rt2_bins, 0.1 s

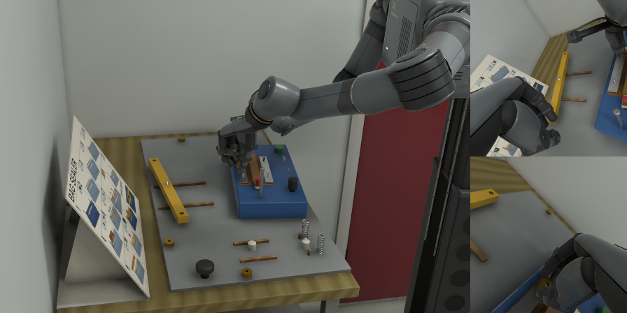R 503 -123 92, 1 0 -100, 39 -92 0, 14, tips 18 32 123, 25 62 124, 6 64 124, -14 42 56. L 522 150 207, -1 0 -100, -82 57 1, 12, tips 16 -33 124, 25 -61 125, 6 -61 124, -13 -40 67. Base. Camera 592 1430 840, -4 -90 -44, -100 3 3

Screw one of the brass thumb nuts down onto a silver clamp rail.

0 129 128 130 128 128 128 255 128 128 128 128 128 128 128 128 128 128 128 128 128 128 128 128 128 128 222 128 128 128 128 128 128 128 128 128 128 128 128 128 128 128
